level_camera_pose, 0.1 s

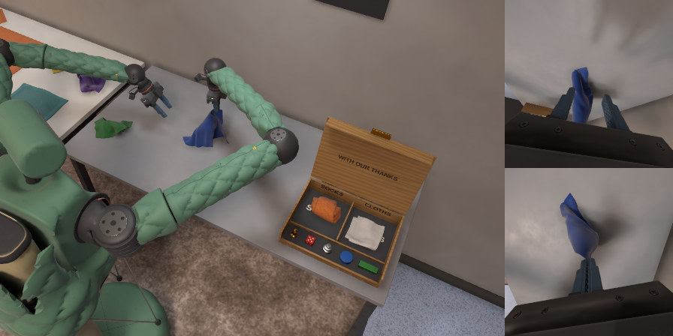R -103 1257 1340, 0 100 0, 25 0 97, 2. L -330 1318 1386, 56 82 -14, 25 -1 97, 50. Base. Camera 2258, 3 78 63, 100 -4 0
R474814585500600500525500597002 L417830597556582486525499597050 B500500500

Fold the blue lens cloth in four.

R474814585500600500525500597000
